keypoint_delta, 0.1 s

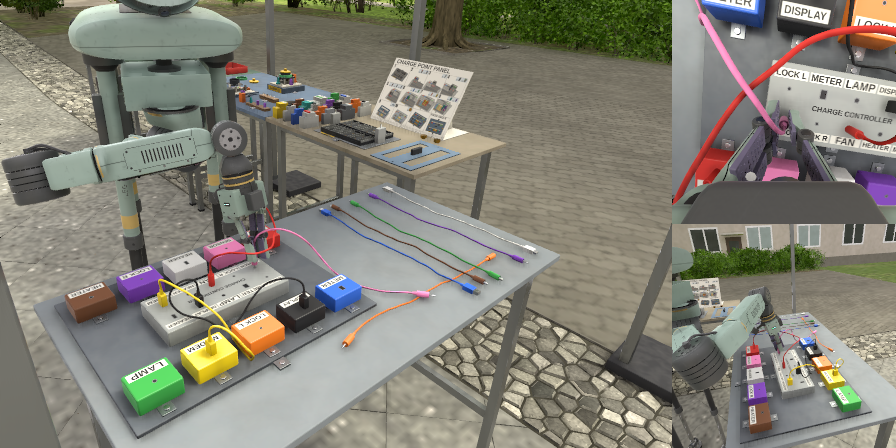R -152 544 903, 20 96 -17, -62 0 -78, 11. Base. Camera 628, 2 46 89, 100 -3 0

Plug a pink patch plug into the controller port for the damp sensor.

R500508500494499493505499507 B500500500
